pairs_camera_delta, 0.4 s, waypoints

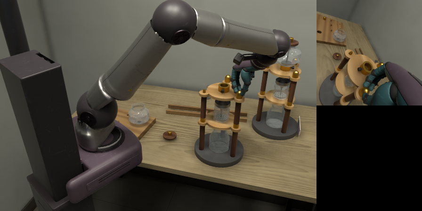R 280 -51 1099, 3 84 54, -37 -49 79, 10, tips 15 34 124, 24 59 125, 6 59 125, -10 41 57, -22 41 52. Base. Camera 848, -3 -85 -52

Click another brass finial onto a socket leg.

position x=+0 y=-6 z=-4 rotation rx=-0.4 ry=-0.2 rz=+0.2 grip=-10 thumb thumb_x=+2 thumb_y=+12 thumb_z=-3 index index_x=-1 index_y=-6 index_z=-2 middle middle_x=-1 middle_y=-6 middle_z=-2 ring ring_x=-1 ring_y=+3 ring_z=-2 little little_x=+0 little_y=+0 little_z=+0
